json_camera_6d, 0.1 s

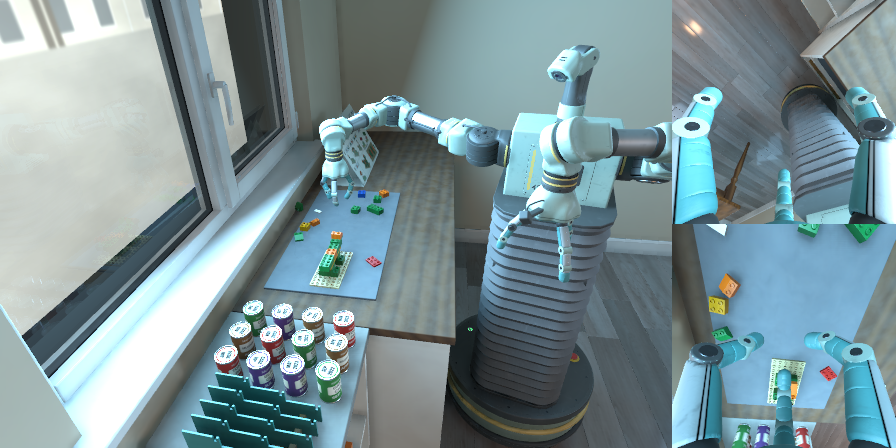R 5 -94 1479, 7 85 52, 79 27 -55, 53, tips 0 -35 147, 30 17 147, -30 18 147. L 431 56 864, 7 85 51, -89 -18 41, 142, tips 0 82 147, 71 -41 147, -71 -41 147. Base. Camera 841, -7 -86 -51
{"right": {"position": [0.005, -0.094, 1.479], "rotation": [0.609, -0.452, 0.651, 0.790, 0.272, -0.550], "gripper": 0.053, "thumb": [0.000, -0.035, 0.147], "index": [0.030, 0.017, 0.147], "middle": [-0.030, 0.018, 0.147]}, "left": {"position": [0.431, 0.056, 0.864], "rotation": [-0.444, 0.489, -0.751, -0.893, -0.175, 0.415], "gripper": 0.142, "thumb": [0.000, 0.082, 0.147], "index": [0.071, -0.041, 0.147], "middle": [-0.071, -0.041, 0.147]}, "base": [0.000, 0.000, 0.000]}

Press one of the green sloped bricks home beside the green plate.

{"right": {"position": [0.004, -0.097, 1.481], "rotation": [0.631, -0.439, 0.640, 0.774, 0.288, -0.565], "gripper": 0.053, "thumb": [0.000, -0.035, 0.147], "index": [0.030, 0.018, 0.147], "middle": [-0.030, 0.018, 0.147]}, "left": {"position": [0.431, 0.057, 0.864], "rotation": [-0.444, 0.489, -0.751, -0.893, -0.175, 0.415], "gripper": 0.142, "thumb": [0.000, 0.082, 0.147], "index": [0.071, -0.041, 0.147], "middle": [-0.071, -0.041, 0.147]}, "base": [0.000, 0.000, 0.000]}
